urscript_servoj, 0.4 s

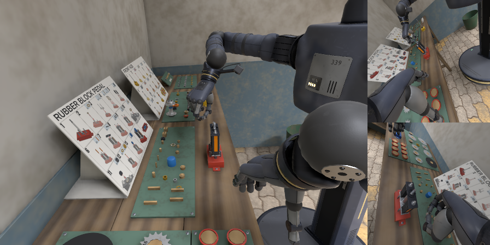R joints 103 64 -105 132 66 -56 47, 449 -173 123, 0 -1 -100, 87 50 0, 0, tips 17 35 106, 19 56 108, 6 45 63, -10 42 56, -22 42 51. L joints 53 48 -30 92 100 -102 -59, 496 265 141, 1 0 -100, 11 99 0, 96, tips 15 12 123, 21 -106 124, 4 -106 125, -13 -107 122, -28 -104 102. Torso joints 638. Base. Camera 708 494 447, -24 -87 -42, -95 30 -7
servoj([1.8021, 1.1206, -1.8321, 2.3123, 1.1452, -0.9818, 0.8190]) # right
rq_move(255) # right
set_thumb([0.017, 0.035, 0.106]) # right
set_index([0.019, 0.056, 0.108]) # right
set_middle([0.006, 0.045, 0.063]) # right
set_ring([-0.010, 0.042, 0.056]) # right
set_little([-0.022, 0.042, 0.051]) # right
servoj([0.9216, 0.8406, -0.5220, 1.6116, 1.7372, -1.7881, -1.0288]) # left
rq_move(0) # left
set_thumb([0.015, 0.012, 0.123]) # left
set_index([0.021, -0.106, 0.124]) # left
set_middle([0.004, -0.106, 0.125]) # left
set_ring([-0.013, -0.107, 0.122]) # left
set_little([-0.028, -0.104, 0.102]) # left
set_torso([0.638])
set_base([0.000, 0.000, 0.0000])

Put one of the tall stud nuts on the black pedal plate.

servoj([1.8113, 0.9480, -1.7722, 2.3826, 1.0666, -1.1862, 1.2060]) # right
set_thumb([0.018, 0.039, 0.104]) # right
set_index([0.019, 0.051, 0.106]) # right
set_ring([-0.010, 0.042, 0.057]) # right
servoj([0.9215, 0.8402, -0.5221, 1.6126, 1.7370, -1.7874, -1.0279]) # left
set_base([0.000, 0.000, -0.0002])
